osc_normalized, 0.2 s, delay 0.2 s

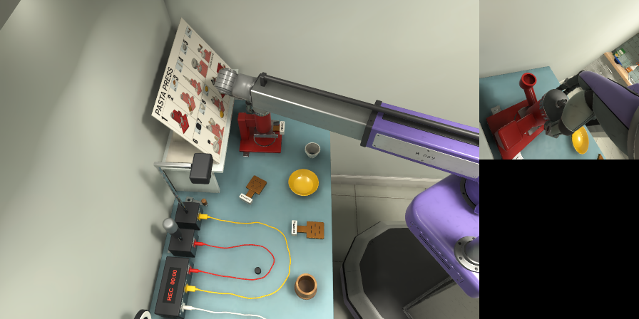R 712 338 989, 0 0 -100, -12 -99 0, 66, tips 15 7 122, 24 88 123, 6 88 123, -8 28 64, -17 31 56. Base. Camera -31 706 1992, 50 -16 -85, -48 -87 -12

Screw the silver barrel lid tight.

[0.000, 0.002, -0.004, -0.007, -0.007, 0.579, -0.66, 0.001, -0.038, 0.000, 0.000, 0.041, -0.007, -0.001, 0.037, 0.000, -0.003, 0.000, 0.031, -0.003, 0.002, 0.035, 0.000, 0.000, 0.000]
